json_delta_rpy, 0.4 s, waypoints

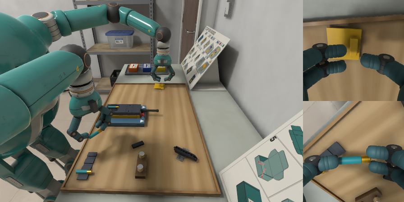R 353 -145 73, 0 0 -100, 60 80 0, 35, tips 0 -27 129, 12 23 130, -12 27 131. L 575 285 49, 0 0 -100, 99 -12 0, 17, tips 0 17 129, 12 -16 131, -12 -17 130. Base. Camera 553 -517 430, -4 84 -54, 100 4 -2

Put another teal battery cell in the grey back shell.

{"right": {"position": {"x": 7.4, "y": 55.3, "z": -0.4}, "rotation": {"roll": 0.1, "pitch": -0.3, "yaw": 44.9}, "grip": 0.16, "thumb": {"thumb_x": 0.0, "thumb_y": 2.0, "thumb_z": -1.1}, "index": {"index_x": 0.0, "index_y": -0.2, "index_z": 0.0}, "middle": {"middle_x": 0.0, "middle_y": -3.3, "middle_z": -1.1}}, "left": {"position": {"x": 0.0, "y": 0.0, "z": 0.2}, "thumb": {"thumb_x": 0.0, "thumb_y": 0.0, "thumb_z": -0.4}, "index": {"index_x": 0.0, "index_y": 0.3, "index_z": -0.3}, "middle": {"middle_x": 0.0, "middle_y": -0.3, "middle_z": 0.1}}}
